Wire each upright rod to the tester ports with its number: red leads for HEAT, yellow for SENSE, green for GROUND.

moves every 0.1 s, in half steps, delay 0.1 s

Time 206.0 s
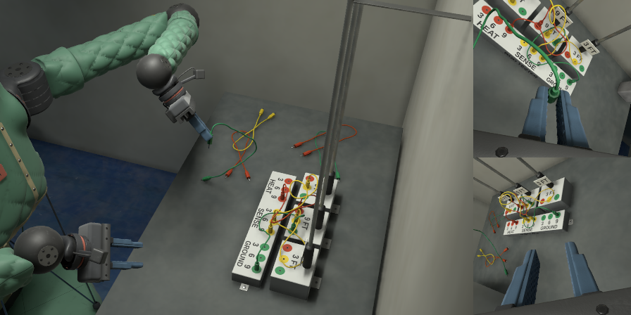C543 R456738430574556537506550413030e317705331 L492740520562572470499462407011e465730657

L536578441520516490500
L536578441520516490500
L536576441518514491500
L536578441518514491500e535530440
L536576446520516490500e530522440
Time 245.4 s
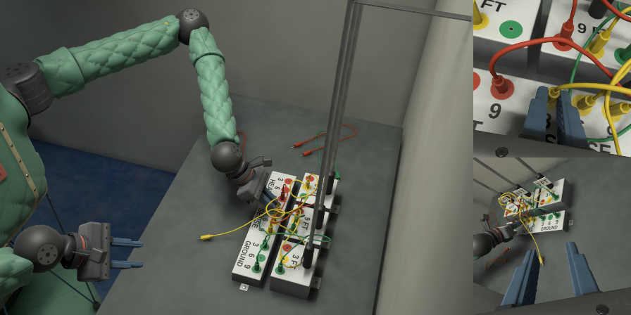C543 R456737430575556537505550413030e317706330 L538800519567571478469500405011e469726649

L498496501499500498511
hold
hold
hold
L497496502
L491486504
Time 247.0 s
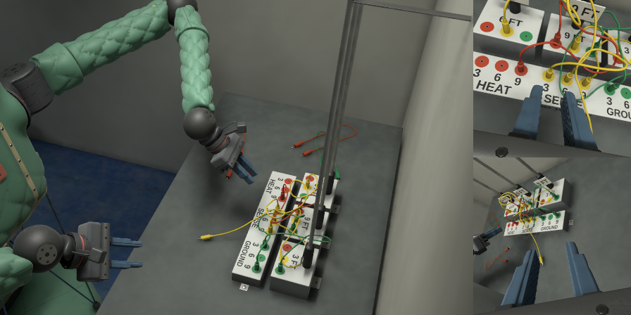C543 R456737430575556537505550413030e317706330 L520774525567570477469499405022e460716660

hold
L494496499498500504508
L488496496495498508500
L480496491493494514500
L474496486488492522500
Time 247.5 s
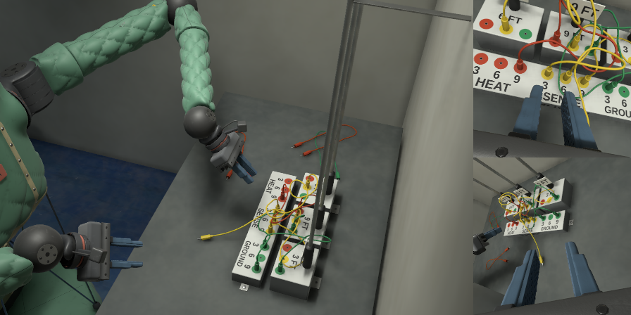C543 R456737430575556537505550413030e317706331 L518774524565573477470496405030e460715660

L469494482485490529500
L465494479484488531500
L464492478486486533500
L463494479486484533500e513492480
L463494479488484534500
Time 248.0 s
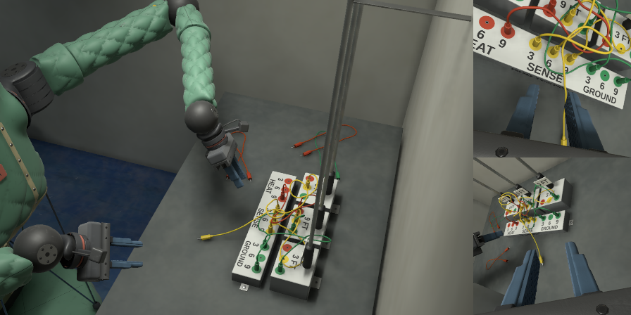C543 R456737430575556537505550413030e317706330 L510774519545585472485476404030e462714657

L464494481488486534500
L465500479489484535500
L469506482493484533500
L473516484493484533500
L476524489494484535500
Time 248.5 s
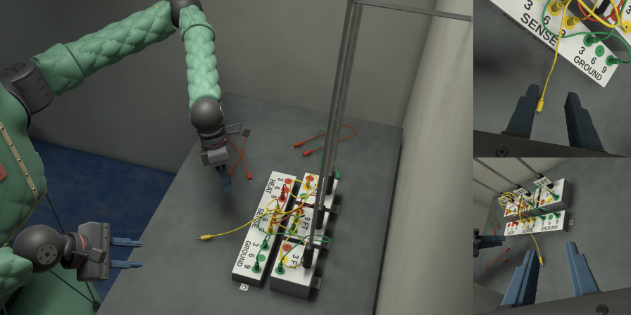C543 R456738430575556537505550413030e317706330 L501774513521593469509467406030e465715653

L479528490496482534500e516516480
L479532490497482533500e516514478
L479534490498484534500
L479534490499484536500
L480532491501482535500
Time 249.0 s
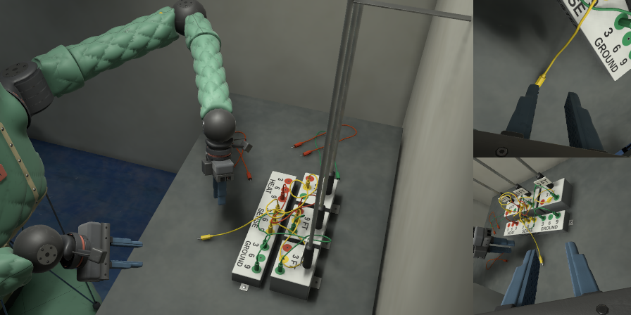C543 R456738430575556537505550414030e317706331 L495783509495595468535471411030e469720649

L480532491503482534500
L483532492504484533500
L486532493507484533500
L491530497506486532500
L494524499505488526500
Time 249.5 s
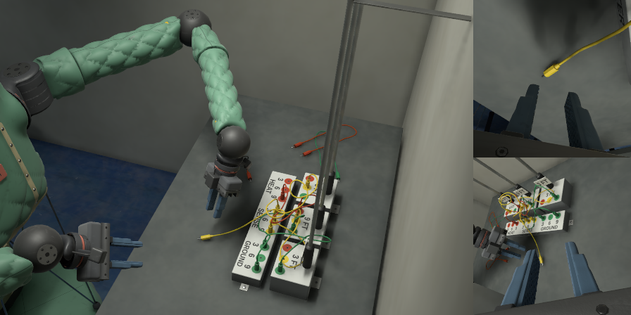C543 R456738430575556537505550413030e317706331 L491793507470590469556490418030e473727644

L497516502505490518500
L499508503503494512500
L498504501
L498500501
hold
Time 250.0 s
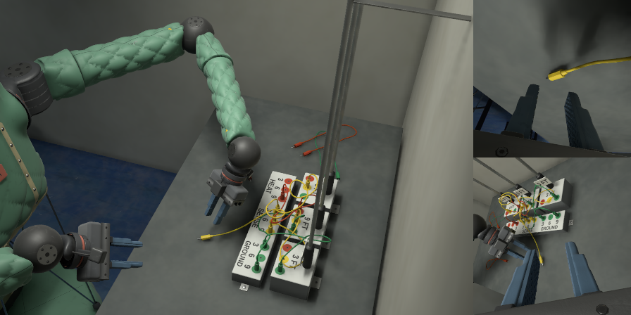C543 R456738430575556537505550413030e317706330 L491797506460587469561500421030e474729642

hold
L498502501500506500500
L496506498499512503500
L492514491498522504500e520510461
L490520488499530506500
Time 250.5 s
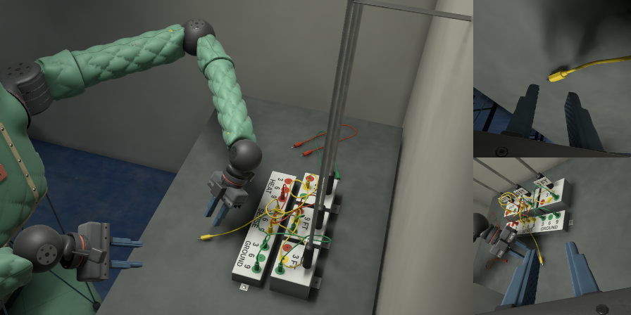C543 R456737430575556537505550413030e317706330 L490799505456586473553501415030e476730639

L489524486498536508500
L487526487497536509500
L488524489495534510500
L490522492494532509500
L493522497495524508500
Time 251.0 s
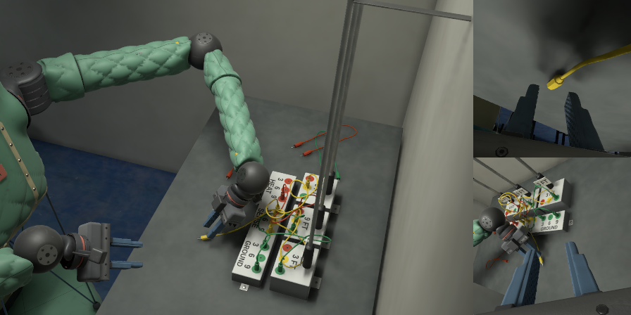C543 R456738430575556537505550414030e317706330 L487806502442580487523501403030e481737627

L494518499496516505500
L496514500
L497508502500502500500
hold
hold
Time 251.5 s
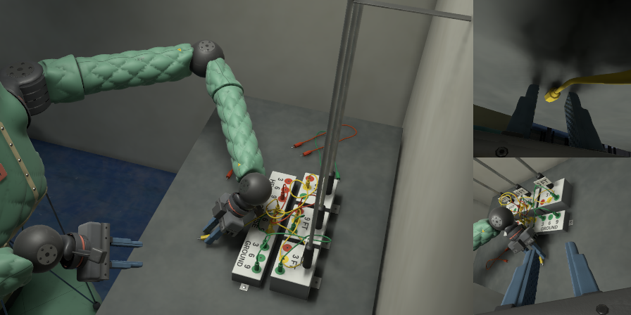C543 R456737430575556537505550413030e317706330 L487810501439579490516500401030e482740625

L499496503500500500470
hold
hold
hold
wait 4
L498492501
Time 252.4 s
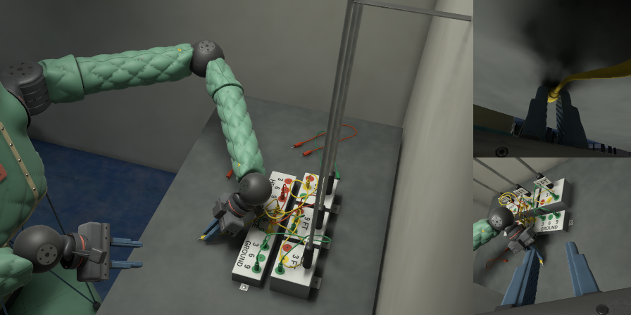C543 R456738430575556537505550414030e317706330 L487810501439579490516500401011e482740625

L498484501499500498500
L499470503498500494500
L499460503496502491500
L500448500495502484500
L503440498492504477500
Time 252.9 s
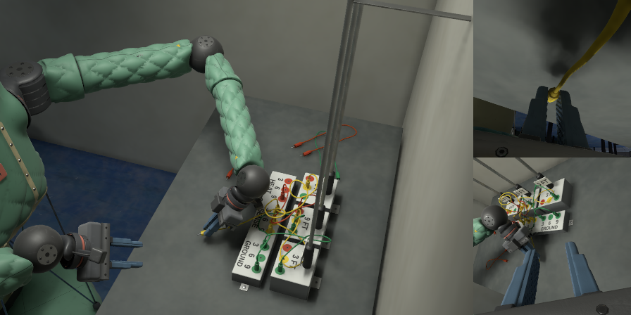C543 R456738430575556537505550414030e317706330 L487800501447584488514495401011e481735627

L508434497491506470500e495458510
L511436495490506466500e494454509
L513440491489508464500e494460506
L519442488491508463500e495462503
L521442489492508462500
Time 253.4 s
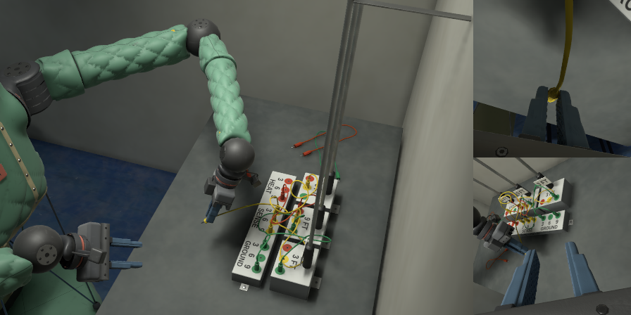C543 R456737430575556537505550414030e317706330 L491785499473595483505484401011e479722631

L522444486492508462500
L525450484495508463500
L530458481495508463500
L537470476495510463500
L542480473497510462500
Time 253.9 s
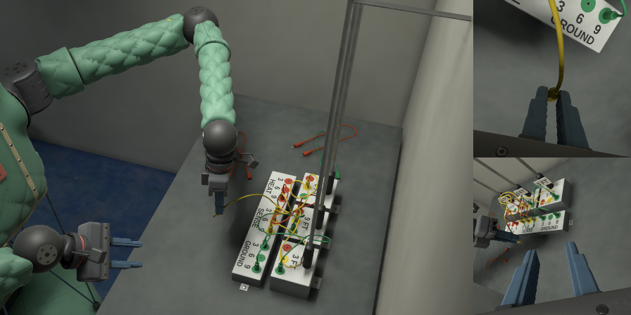C543 R456737430575556537505550414030e317706330 L499774493506598479490480403011e478713630

L545488471498508461500e508478469
L549492469498508461500
L549494469500508462500
L549496469501508461500
L547498470501506461500
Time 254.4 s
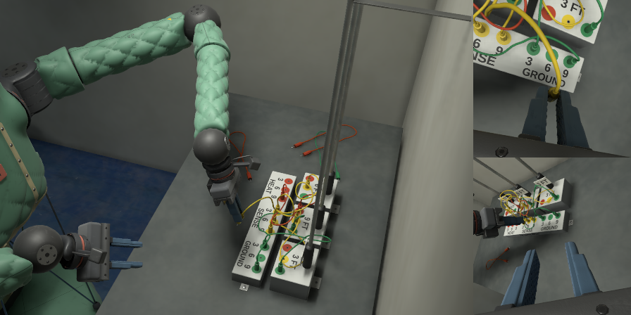C543 R456738430575556537505550414030e317706330 L513772484538590477476486404011e480709622

L545502471502506463500
L543512477504506466500e513502458
L540518481504504469500e513506461
L532520487504502476500
L523520492502502484500
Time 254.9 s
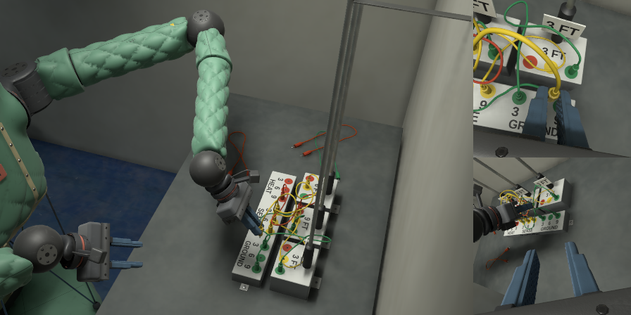C543 R456738430575556537505550414030e317706331 L524776477562575478469498405011e483709613

L517516496501502490500
L509510499
L503504501
hold
hold
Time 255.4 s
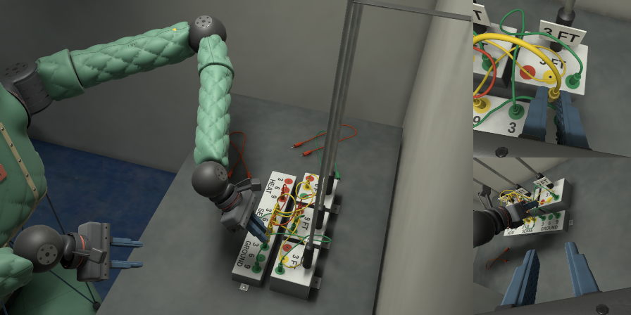C543 R456738430575556537505550414030e317706330 L527779476565573478468500405011e483711611

hold
L513496499
L527494494
L538496490501500502500e507504474
L542498487e508504471
L539504487499500503500e508508471
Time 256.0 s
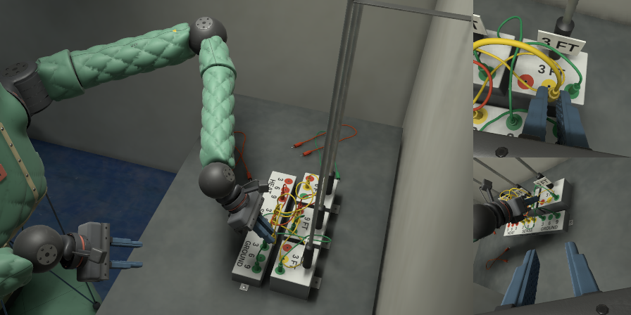C543 R456738430575556537505550413030e317705331 L534779474564573479468500405011e484711608

L534516490499500503500
L519528497501500502500
L504538502501500502500
L493534504499500503500
L491522504499500503500
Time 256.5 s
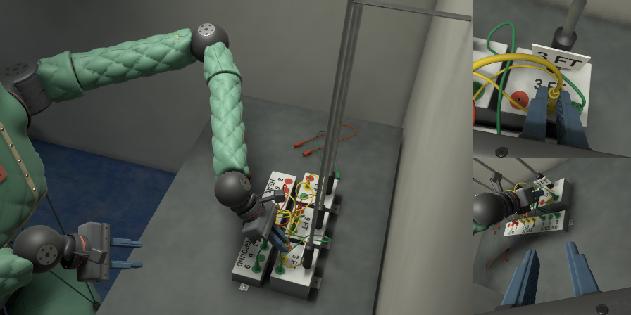C543 R456738430575556537505550414030e317706331 L539787472562575479468500405011e486716606

L493512504
L497510502
L499510503
L499508503
L499508503
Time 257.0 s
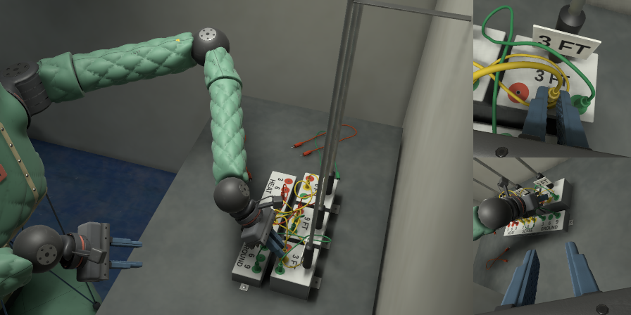C543 R456738430575556537505550414030e317706331 L538791472562576479468500405011e486718605

L499508503e503502486
L499504503501500502500e503502486
hold
hold
L499504503
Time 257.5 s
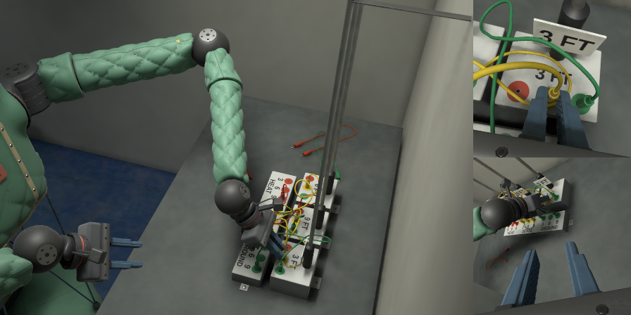C543 R456738430575556537505550414030e317706331 L538792472561576479468500405011e486718605

L499510503501500502500
L499514503502500503500
L499516503
L499522503502500506500
L501528502503500508500
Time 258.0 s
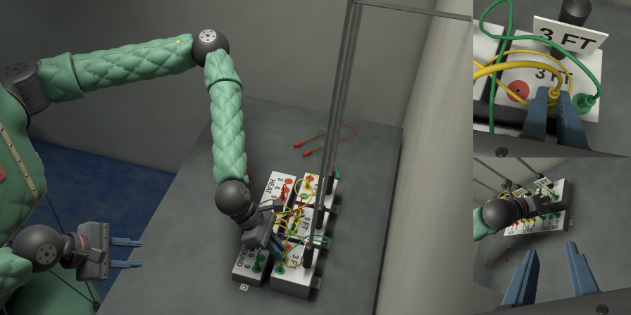C543 R456737430575556537505550413030e317706331 L538793472561576479468500405011e486719605

hold
hold
L499516503502500503500
L499506503500500500500
L499498503
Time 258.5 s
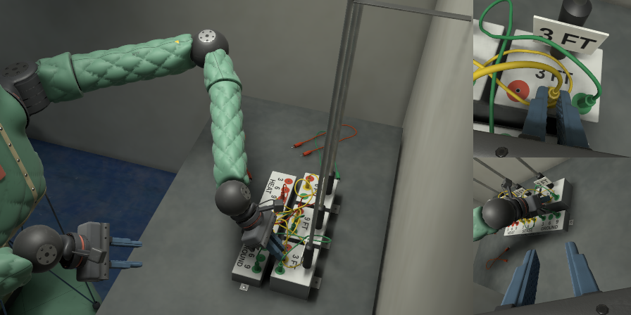C543 R456738430575556537505550414030e318706331 L538793472561577479468500405011e486719605

L499494503499498498500
hold
L498494501499500498500
hold
hold
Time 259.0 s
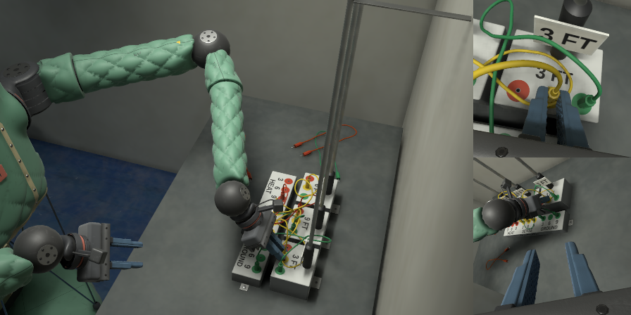C543 R456738430575556537505550414030e317706331 L538793472561576479468500405011e486719605

L499494503500500500512
hold
hold
hold
L497498502
L492492503e502498492
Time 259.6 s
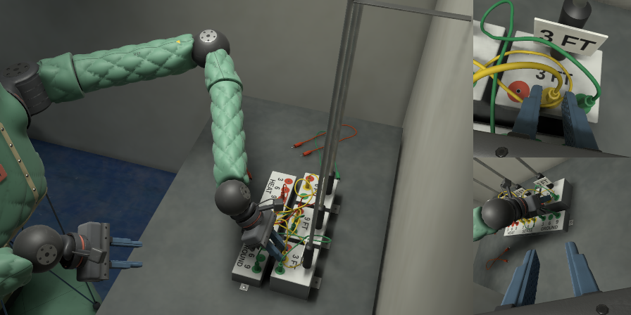C543 R456737430575556537505550414030e317706331 L538792472561576479468500405023e486719605

L487484506e500490496
L476470511
L464460514
L454446518495496503500
L451438520492492505500
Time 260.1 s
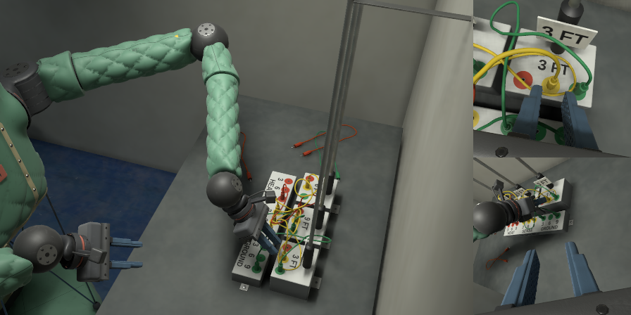C543 R456737430575556537505550414030e317706331 L531784475561577479470498405023e484714609

L450436518487488509500e491482523
L451432517480482513507e490484525
L453430519478478517500e490486528
L456434521477478520500e489492531
L465442530477476520500e488500536
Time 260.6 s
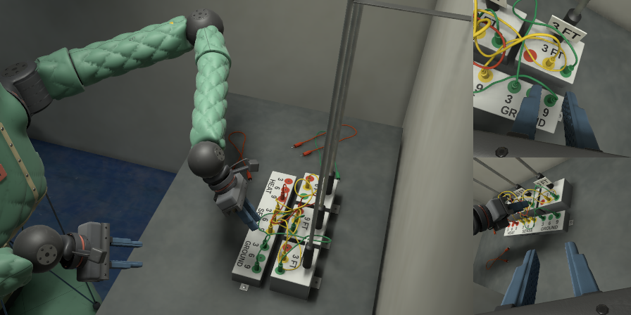C543 R456738430575556537505550414030e317706330 L518766480555580475488478403030e481708619

L473452543477476520500e484506546
L483468559477476520500e481518562
L493484571477474520500e476524570
L500494578480474520500e473528572
L502498584480476520500e466528577
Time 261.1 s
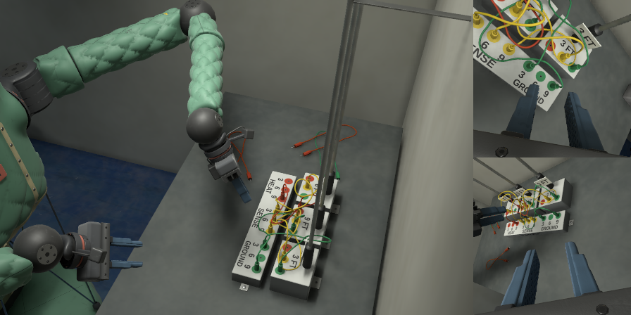C543 R456738430575556537505550413030e317706331 L514759496546583469516458411030e474712638

L504500588480474520500
L502500584482474521500
L501500587482474524500
L504500588482474524500
L504498588482474521500e453520564
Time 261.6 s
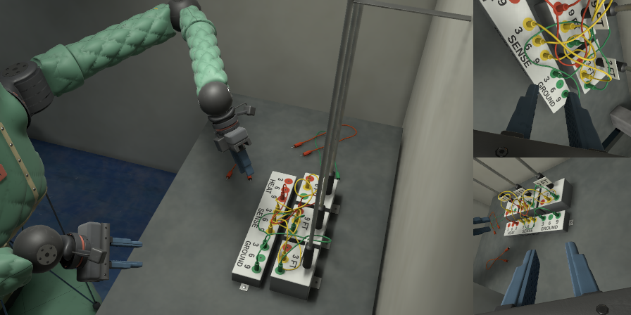C543 R456737430575556537505550414030e317706330 L515759519537586464547450427030e461720660

L503500586484474522500e452520562
L501498587485474524500e451520557
L502500584486474523500e452518552
L505502585486472523500
L502508582487474525500
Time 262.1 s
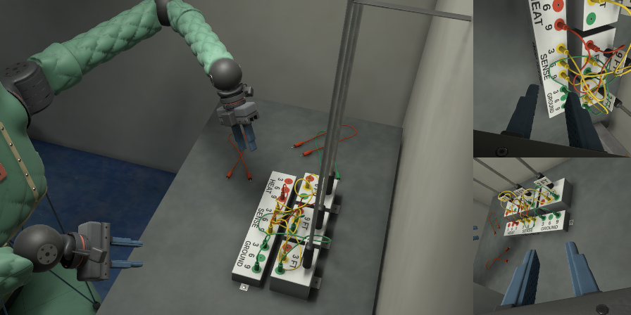C543 R456737430575556537505550413030e317706330 L516760543528587460573454450030e446725678

L502520573487474525500
L501532564487472525500
L501550557488472526500
L500562548490474525500
L501568542490474525500
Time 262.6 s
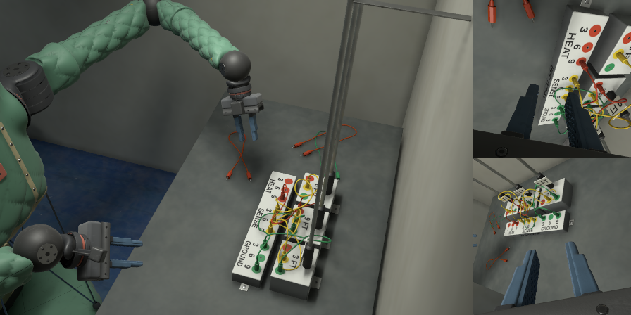C543 R456737430575556537505550413030e317706330 L517774561516588455593472478030e435731687

L501568542490474525500e485514510
L499570539493474526500
L499568536493472526500
L498560527493476523500
L499550520496480519500
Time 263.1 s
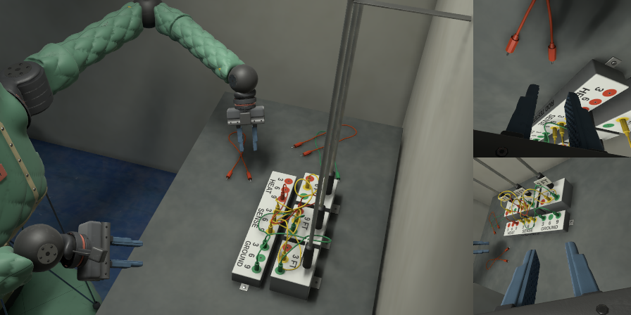C543 R456737430575556537505550413030e317706331 L518791570507587451600493502030e430736691

L499534510497486514500
L498522504498492508500
L497508499
hold
hold
